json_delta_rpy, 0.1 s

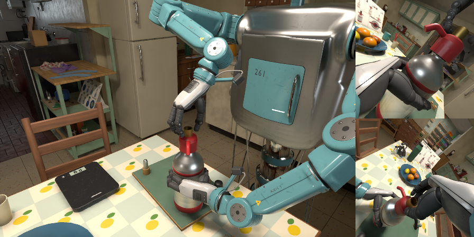R 449 -32 288, 0 0 -100, 99 -13 0, 36, tips 15 21 124, 23 72 125, 7 72 125. L 446 -40 133, -48 -86 -17, -87 49 0, 89, tips 15 6 124, 21 -98 125, 4 -97 126. Base. Camera 814 421 594, -53 -73 -42, -80 59 -2

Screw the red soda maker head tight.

{"right": {"rotation": {"roll": -0.1, "pitch": -0.1, "yaw": 11.9}, "grip": 0.38}, "left": {"grip": 0.77}}
